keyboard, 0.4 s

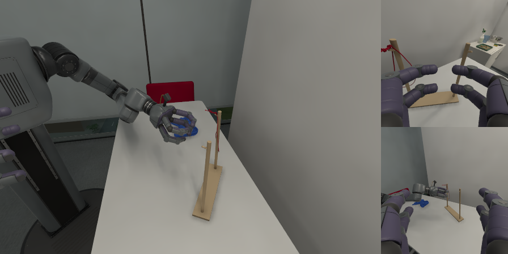R -344 215 264, 76 7 65, 65 1 -76, 151, tips 22 -87 176, 22 87 176, -22 87 176, -22 -87 176. L 8 392 540, 83 31 -46, -46 -9 -88, 27, tips 22 23 156, 22 -23 156, -22 -23 156, -22 23 156. Camera 699, 1 56 83, 100 -2 0

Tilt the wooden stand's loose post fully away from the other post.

L> d10 f27 s52 k6 e4 l12 x1
